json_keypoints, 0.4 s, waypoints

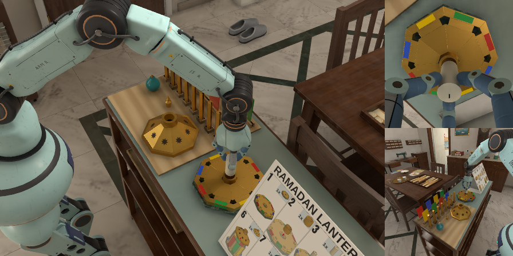R 480 -329 119, 0 0 -100, 48 -88 0, 24, tips 0 -19 146, 17 11 145, -18 10 146. Base. Camera 29 -915 1052, 33 59 -74, 87 -50 -1
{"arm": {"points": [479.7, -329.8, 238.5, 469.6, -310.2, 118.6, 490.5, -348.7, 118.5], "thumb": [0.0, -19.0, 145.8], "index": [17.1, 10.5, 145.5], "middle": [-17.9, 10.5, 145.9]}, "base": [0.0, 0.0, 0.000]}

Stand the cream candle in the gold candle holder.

{"arm": {"points": [479.9, -330.3, 232.8, 472.9, -316.6, 112.9, 487.1, -342.5, 112.7], "thumb": [0.0, -5.0, 139.8], "index": [-1.7, 1.1, 135.5], "middle": [1.2, -1.0, 134.9]}, "base": [-0.1, -0.2, 0.000]}
